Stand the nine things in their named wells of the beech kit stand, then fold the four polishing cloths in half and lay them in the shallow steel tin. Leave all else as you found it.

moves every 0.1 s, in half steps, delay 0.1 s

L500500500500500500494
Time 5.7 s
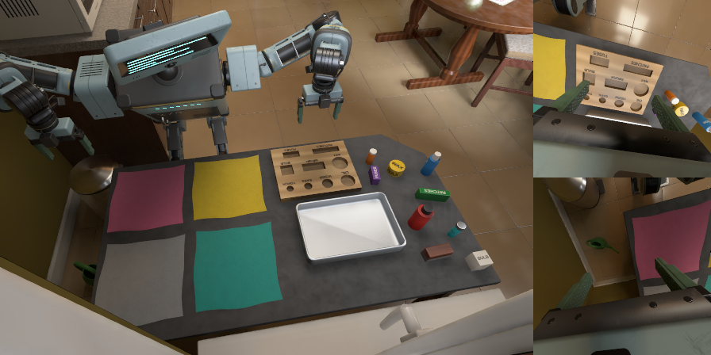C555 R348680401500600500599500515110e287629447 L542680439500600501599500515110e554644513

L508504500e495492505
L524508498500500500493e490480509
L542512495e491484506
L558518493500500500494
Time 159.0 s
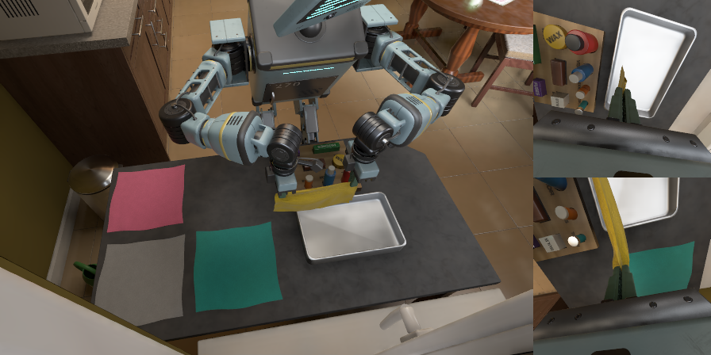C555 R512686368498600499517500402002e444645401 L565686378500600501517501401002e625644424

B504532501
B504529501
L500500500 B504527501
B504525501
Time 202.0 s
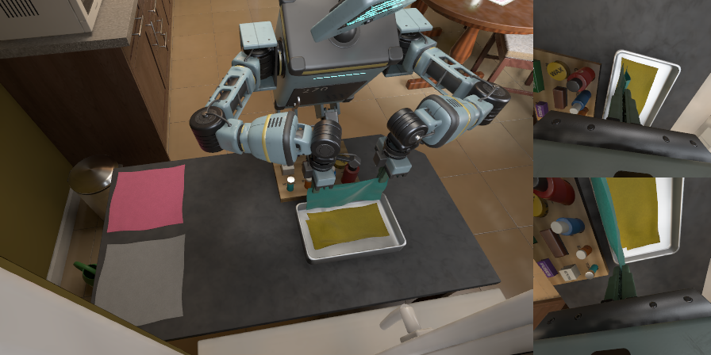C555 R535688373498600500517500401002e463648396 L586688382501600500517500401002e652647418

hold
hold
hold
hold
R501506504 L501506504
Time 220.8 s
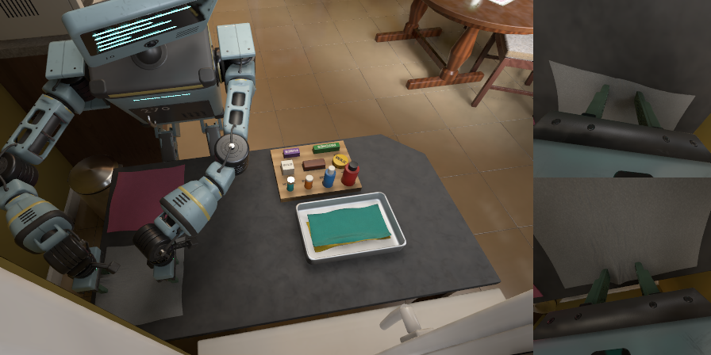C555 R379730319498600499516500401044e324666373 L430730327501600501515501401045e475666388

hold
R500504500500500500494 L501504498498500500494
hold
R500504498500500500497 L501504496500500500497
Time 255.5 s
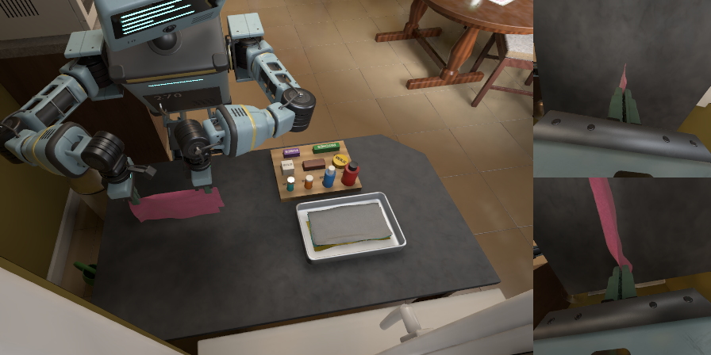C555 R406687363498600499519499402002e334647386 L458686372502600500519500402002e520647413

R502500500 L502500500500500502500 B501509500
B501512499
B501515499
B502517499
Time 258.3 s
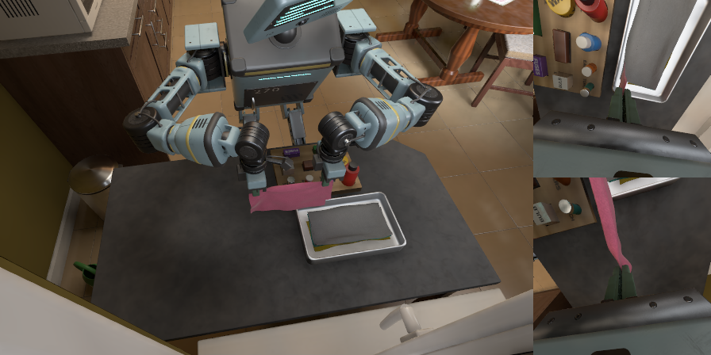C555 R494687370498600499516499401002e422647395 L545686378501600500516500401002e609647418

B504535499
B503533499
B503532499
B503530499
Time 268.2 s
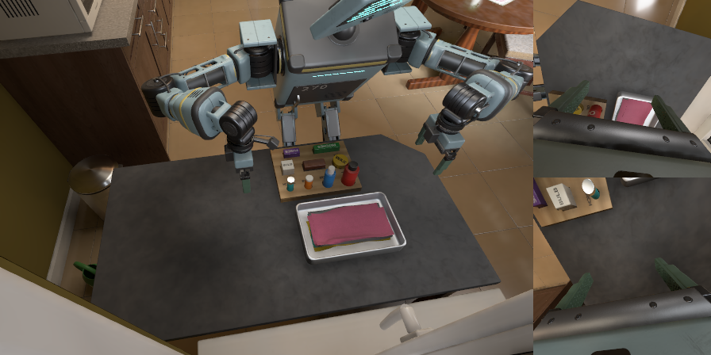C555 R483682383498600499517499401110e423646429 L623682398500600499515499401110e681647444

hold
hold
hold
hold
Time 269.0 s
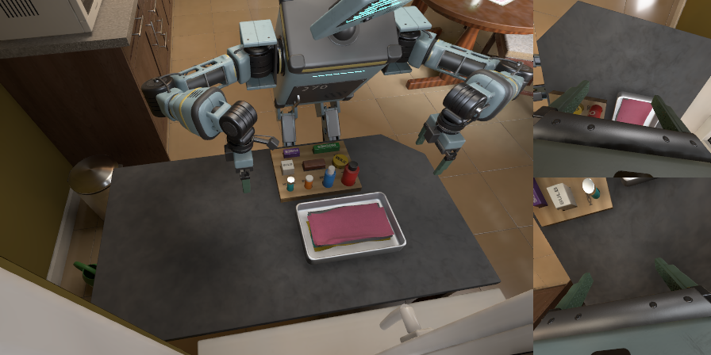C555 R483682383498600499517500401110e424646428 L623682398500600499515499401110e681647444

done
